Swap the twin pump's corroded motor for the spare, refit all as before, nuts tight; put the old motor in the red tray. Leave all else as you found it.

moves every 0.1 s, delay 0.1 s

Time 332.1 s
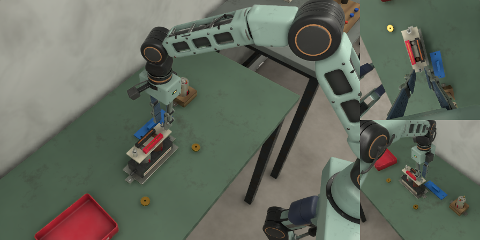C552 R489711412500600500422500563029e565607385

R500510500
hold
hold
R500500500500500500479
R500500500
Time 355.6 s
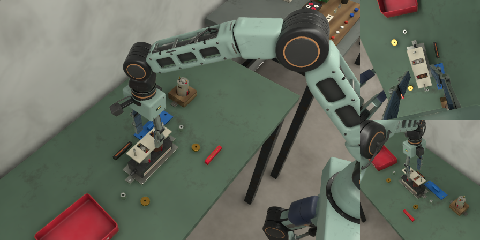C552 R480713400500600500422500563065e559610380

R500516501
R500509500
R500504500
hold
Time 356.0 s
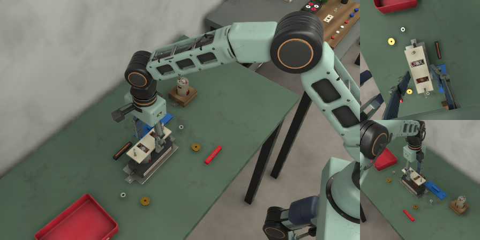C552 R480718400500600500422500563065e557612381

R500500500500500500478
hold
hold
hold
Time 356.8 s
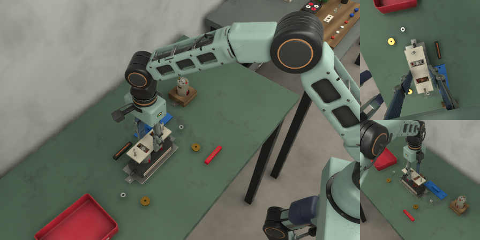C552 R480719400500600500422500563050e557612381

hold
hold
hold
R500491500
R500481500
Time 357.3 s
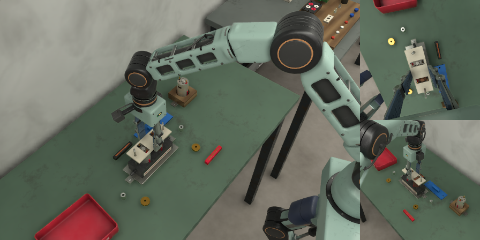C552 R480718400500600500422500563050e557612382

R501473499
R504472497
R515481487
R528493476
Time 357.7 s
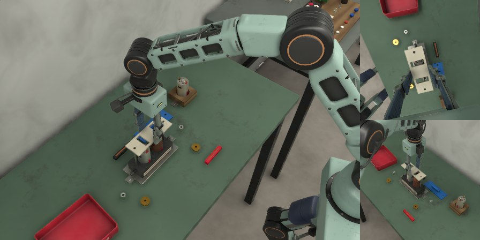C552 R481707399500600500422500563050e561608380

R537504469
R541514466500500499500
R538525468
R533535472
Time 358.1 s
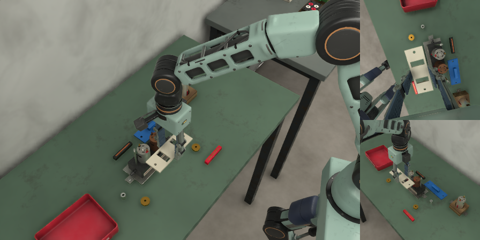C552 R497711386499600501422499563050e572598373

R525545480
R518551486
R509548493
R504540497
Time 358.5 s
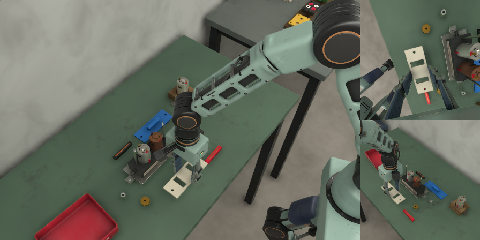C552 R507731378501600500422500562050e570599371

R502527499
R500514500
R500505500
hold
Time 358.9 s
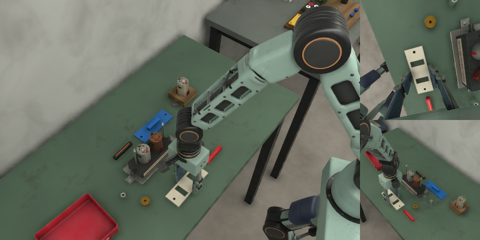C552 R508741377500600500422500563050e563603373

hold
R500503500500500500512
hold
hold
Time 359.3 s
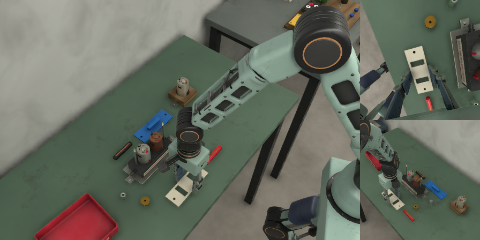C552 R508741377500600500422500563052e564603373

R500503500
hold
hold
R500498500
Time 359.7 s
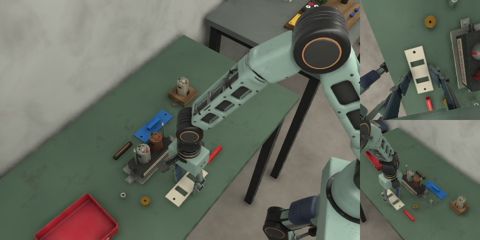C552 R508741377500600500422500563061e563603373

R500491500
R499477501502500498500
R498461503506500495500
R494453506510500492500
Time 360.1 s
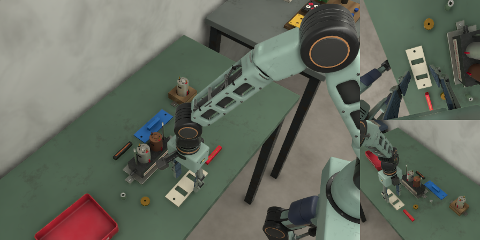C552 R508734378502600502422500563062e566601372

R488452512514500489500
R480458521517500486492
R473470529519500483500
R467483535520500483500
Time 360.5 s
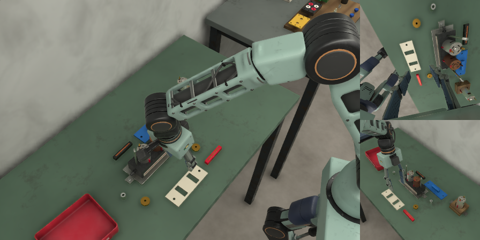C552 R501715384519595524422500562060e565601364

R463494539521500484500
R465502536519499485500
R470506531517499486500
R480508522513499491500
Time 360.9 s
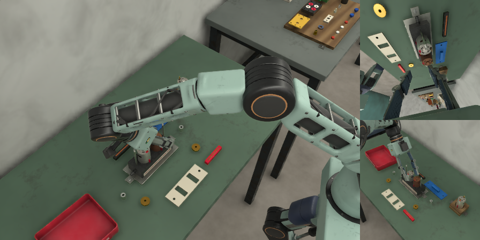C552 R486713400540578548422501563054e542622361

R491508511508499496500
R498506503
R500504500501500500500
hold
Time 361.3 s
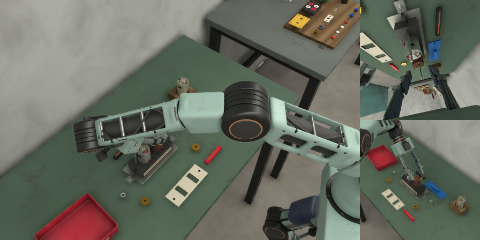C552 R482715404544571555422500562055e534635359

hold
hold
R500505501
R500511501
R501517501
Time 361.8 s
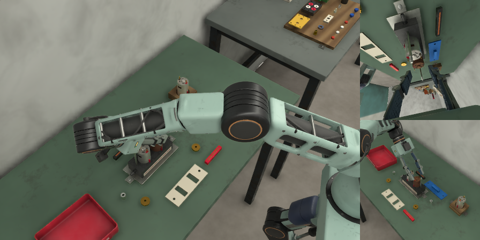C552 R483716404544571555422500563054e533636359

R501519501
R501517500
R500513500
R500507500
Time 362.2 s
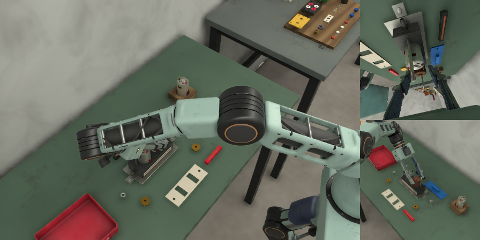C552 R483724404544571555422500563055e532639359

hold
hold
R500500500500500500475
hold
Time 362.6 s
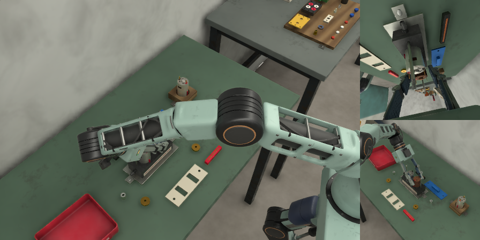C552 R483726404544571555422500563054e532640359

hold
hold
hold
hold
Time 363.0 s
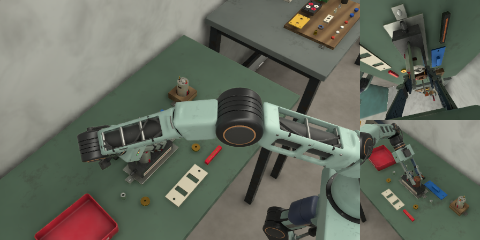C552 R483726404544571555422500563038e532640359

hold
hold
R500492500
R500483500
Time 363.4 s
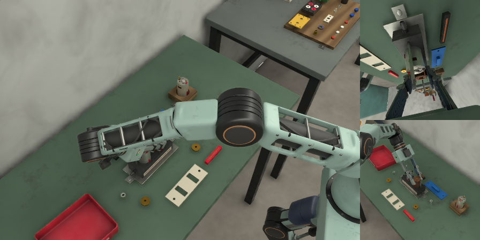C552 R483726404544571555422500563038e532640359

R501476499
R504476497
R514481488
R525485479
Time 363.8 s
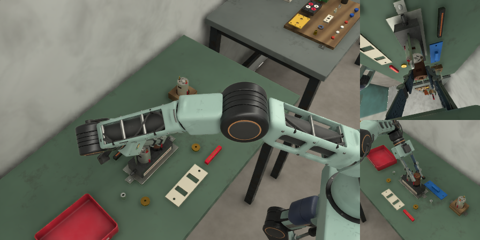C552 R483718404544571555422500562038e534635359

R528483476499500501500
R522478479496500503500
R506472482491501506500
R488470482486502510500
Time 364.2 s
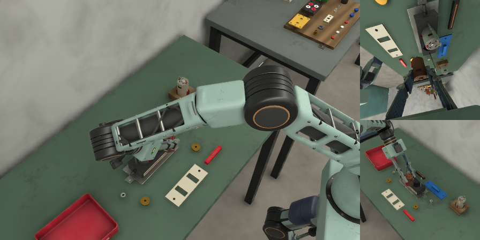C552 R494710395542573554421499562038e543620355

R471480475482502514500
R460492466479502517500
R455499461479502518500
R453500460479502519500
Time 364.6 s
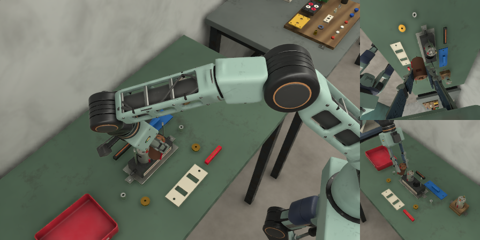C552 R484702384527591531423500564038e549613360

R454500461479502520500
R455500461478502520500
R454499461478502520500
R454499461479501520500
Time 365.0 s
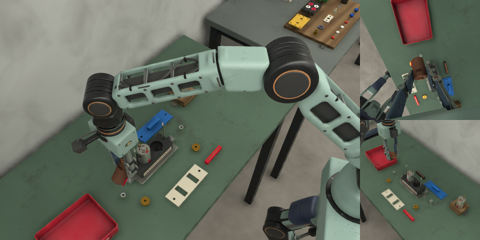C552 R464702366500600500425500566038e550613365

R457500463480501519500
R460504465481502518500
R468519473482502517500
R477536480483502517500
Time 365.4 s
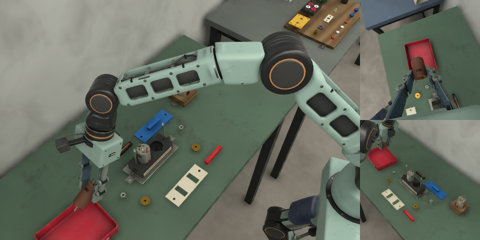C552 R446702350473592471427500568038e549616372

R486547489485502515500
R494549495487501512500
R498539498491500508500
R500525499495500505500
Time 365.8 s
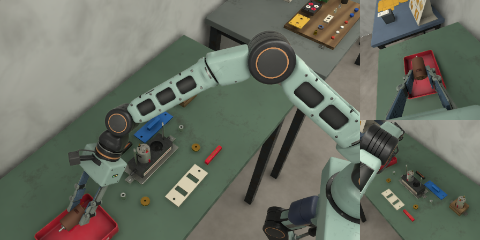C552 R439721344454575452428500569038e547627388

R501511499
R501505500
hold
hold
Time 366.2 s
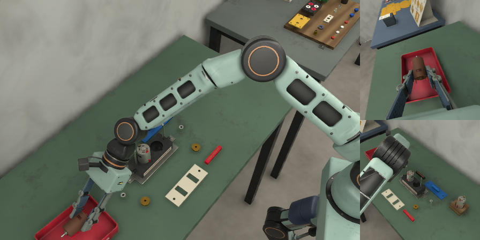C552 R438728344451571449428500569038e547633394

hold
R500506500
R500514500
R500521500499501501500
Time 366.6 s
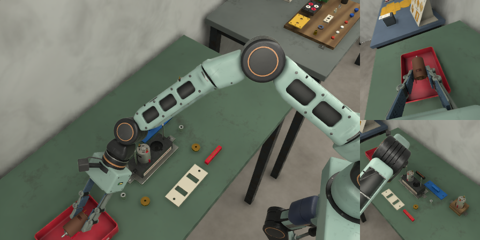C552 R438729344451571449428500569038e546634394

R500522500
R501518500
R500510500
R500504500
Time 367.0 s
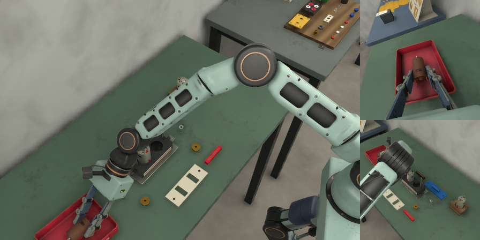C552 R438738344450570449429500570038e544640397

hold
hold
R501504500500499499512
hold
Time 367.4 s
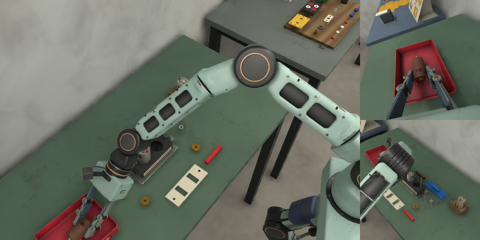C552 R438738344450570449429500570038e544641397

hold
hold
R500497500
R500489500
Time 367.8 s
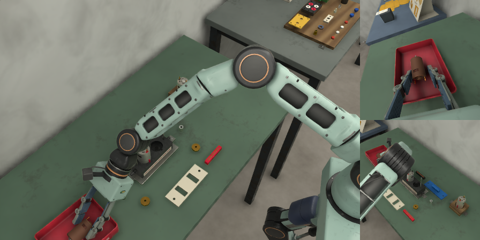C552 R438739343451571449428500569050e544641397

R500474501
R501458502501500499500
R505451509503500498500
R511454519505499496500
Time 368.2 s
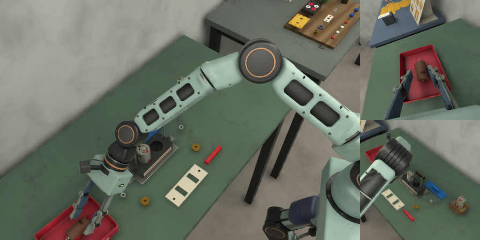C552 R439728344451571449428500570050e547633395

R516461531505499494500
R521469539506499493500
R524478544506499494507
R525483547506499494500
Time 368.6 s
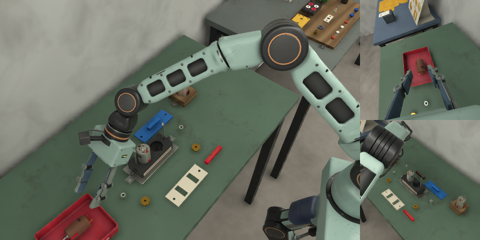C552 R445711356457579455427500569050e555619391

R526488549506499493500
R527491550507499493500
R528494549507498494500
R527495549506498494500
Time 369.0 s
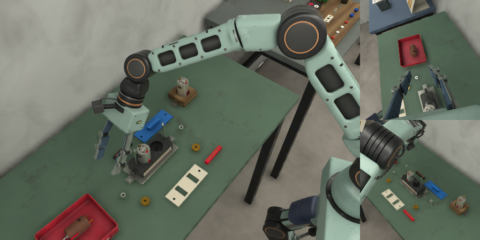C552 R457705377465586463427500568057e562613392

R527498550506499494500
R526499549506499494500
R527500550506499494500
R527501550506499494500
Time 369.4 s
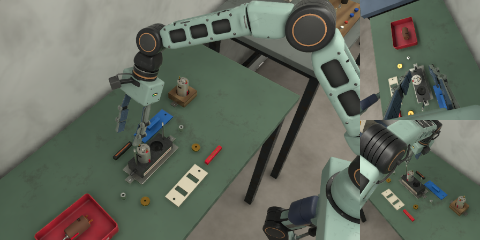C552 R468703399473592470425500566057e567612396

R527501548506499494500
R527501549507499494500
R527502549507499494500
R527503548506499494500
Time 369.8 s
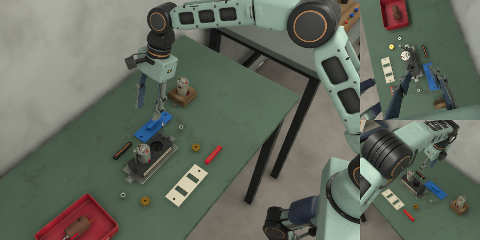C552 R480704421482596479424500565057e570613400

R528504549506499494500
R527505549507499495500
R527506550507499495500
R526508548507499494500
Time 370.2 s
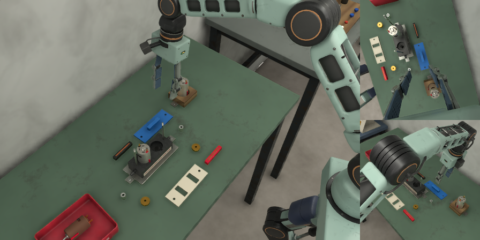C552 R492705443490599488423500564057e571616404

R525512546507499494500
R522517539506499495500
R515518528505500496500
R507515514
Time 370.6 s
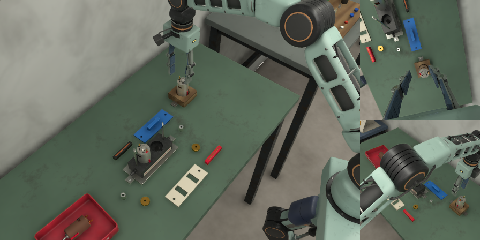C552 R503710462498600497422500563057e570622410

R501509503502500499500
R501504500
hold
R500501500
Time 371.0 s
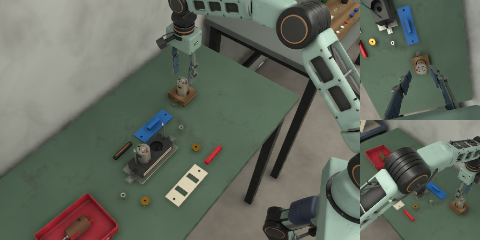C552 R505715466500600500422500563057e570623411

hold
hold
hold
R499505501
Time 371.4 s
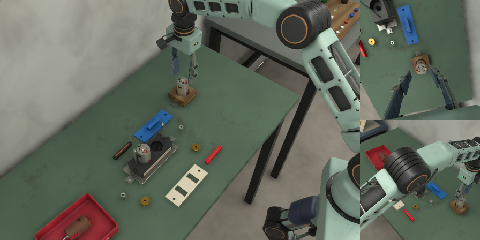C552 R505715466500600500423500563057e570623411

R499512503500499500500
R499519503
R499522502
R499520500
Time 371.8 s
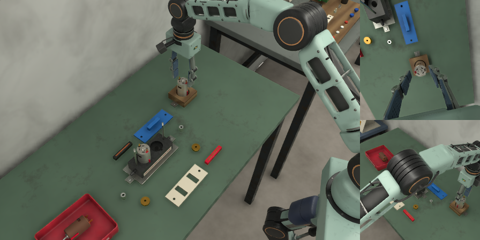C552 R504721467500600500422500563057e569626412

R500514500
R500507500
hold
R500500500
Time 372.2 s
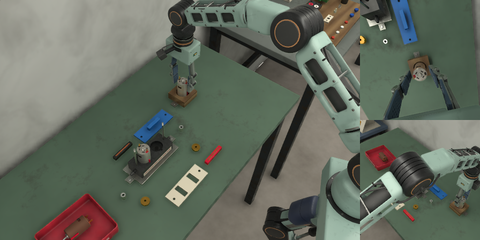C552 R504726467500600500422500563057e568628413

R500500500500500500473
hold
hold
hold
hold
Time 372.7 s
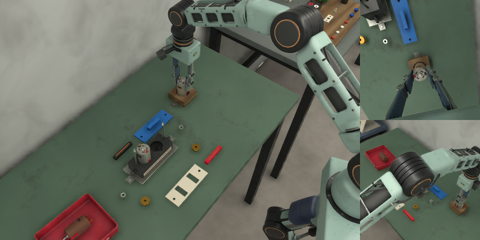C552 R504726467500600500422500563038e568628413

hold
hold
R500500500500500500490
hold
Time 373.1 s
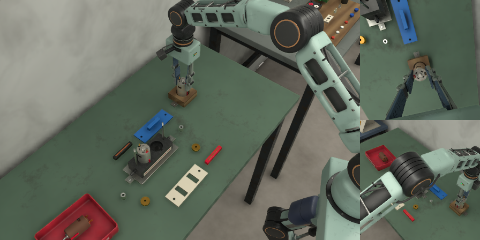C552 R504726467500600500422500563038e568628413

hold
hold
hold
R500491500
R499482499
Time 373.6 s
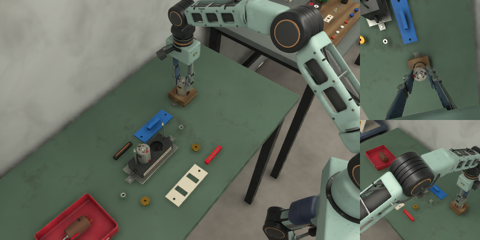C552 R504726467500600500422500563037e568628413

R496474494
R491472487
R481477473
R473484460
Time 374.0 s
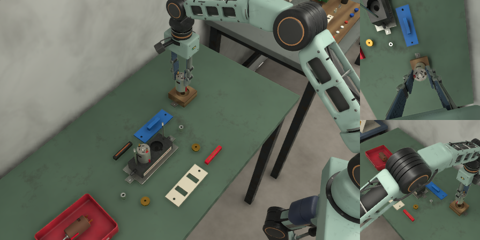C552 R502717464500600500422500563037e568624411

R468491453
R467494452
R468498453
R468499453
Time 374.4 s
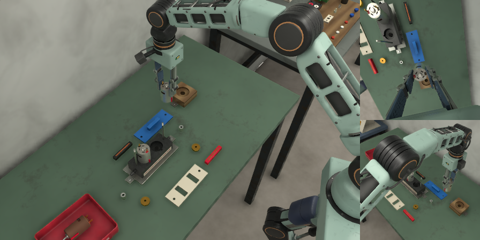C552 R489712445501600500422500563037e562620401

R467499452
R469500452
R481501455
R497501460
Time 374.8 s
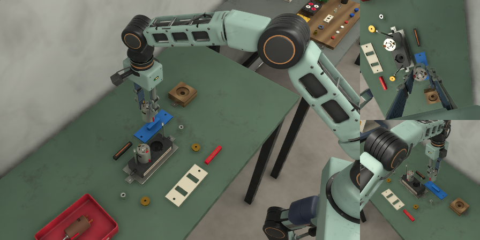C552 R476712424501600500422501563037e554621393

R517501465499499501500
R529504470
R525507480
R512509491
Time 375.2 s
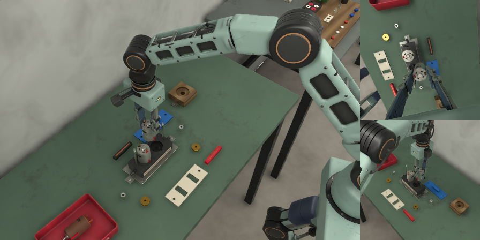C552 R481714408499600500421500562037e560612386

R503507497
R501503500
hold
hold
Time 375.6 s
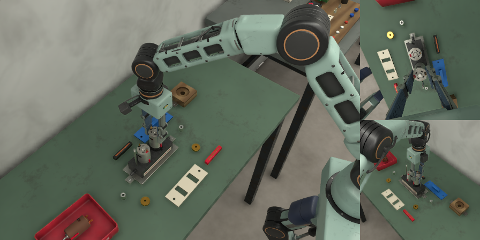C552 R484717406500600499421500562037e561610385

R500499500
hold
R500500499
R500506500501501500500
R500512500
R500514500500500500500
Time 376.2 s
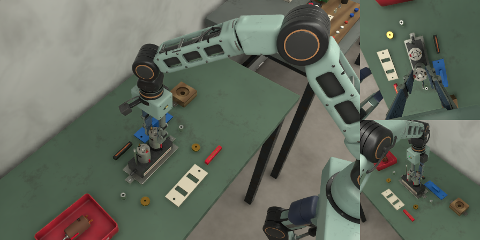C552 R484718406500600500422500562037e560611385

R500513500
R500511500
R500509500
R500505500
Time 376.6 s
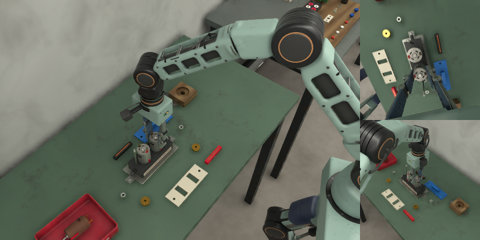C552 R484724406500600500422500562037e559613386

hold
hold
R500506500500500500512
hold
